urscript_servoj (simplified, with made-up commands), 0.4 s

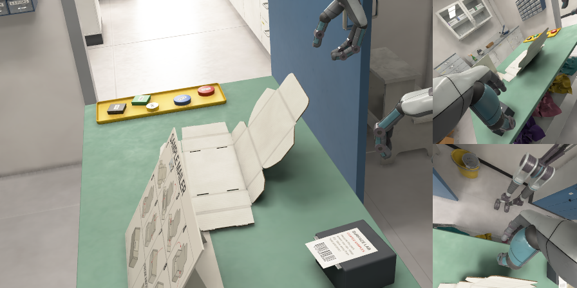R joints 62 58 -50 129 85 -103 -95, 493 -252 1122, 55 -14 -82, -75 35 -56, 35, tips 21 30 153, 30 86 155, 6 85 155. L joints 63 74 -67 132 52 -47 34, 534 218 1074, 14 -9 -99, -84 52 -16, 74, tips 21 -11 153, 30 -105 155, 6 -105 154. Torso joints 566. Base. Camera 1103 1048 1675, -19 -85 -50, -96 27 -9
right: servoj([1.0902, 1.0139, -0.8736, 2.2533, 1.4835, -1.8006, -1.6502])
right: rq_move(180)
right: set_thumb([0.021, 0.030, 0.153])
right: set_index([0.030, 0.086, 0.155])
right: set_middle([0.006, 0.085, 0.155])
left: servoj([1.0917, 1.2973, -1.1711, 2.3079, 0.9128, -0.8201, 0.5956])
left: rq_move(96)
left: set_thumb([0.021, -0.011, 0.153])
left: set_index([0.030, -0.105, 0.155])
left: set_middle([0.006, -0.105, 0.154])
set_torso([0.566])
set_base([0.000, 0.000, 0.0000])

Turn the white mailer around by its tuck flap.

right: servoj([1.1929, 0.9645, -1.0928, 2.3912, 1.4217, -1.8048, -1.7024])
right: set_thumb([0.022, 0.030, 0.154])
right: set_index([0.030, 0.085, 0.155])
right: set_middle([0.006, 0.086, 0.154])
left: servoj([1.0898, 1.2959, -1.1726, 2.3061, 0.9121, -0.8193, 0.5955])
left: rq_move(95)
left: set_thumb([0.021, -0.010, 0.153])
left: set_middle([0.006, -0.106, 0.154])
set_base([0.000, 0.000, -0.0001])
